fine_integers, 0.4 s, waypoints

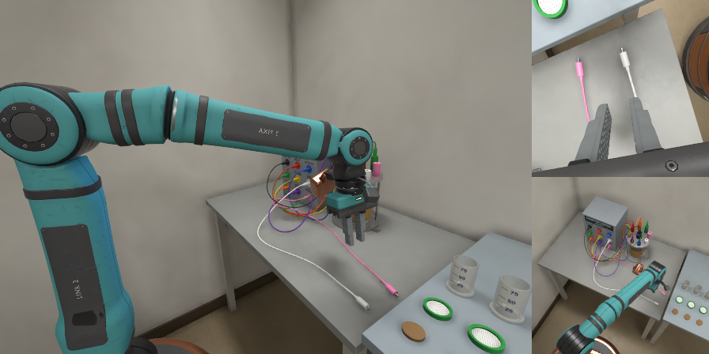R 649 -12 912, 6 -12 -99, -98 -17 -4, 22. Base. Camera 345 -469 1251, 19 93 -31, 97 -22 -7
64943,-1209,91196,23566,-19929,1925,2231,0,0,0

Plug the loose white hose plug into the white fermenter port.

64238,-3323,80217,21648,-17139,5780,2231,6,5,0
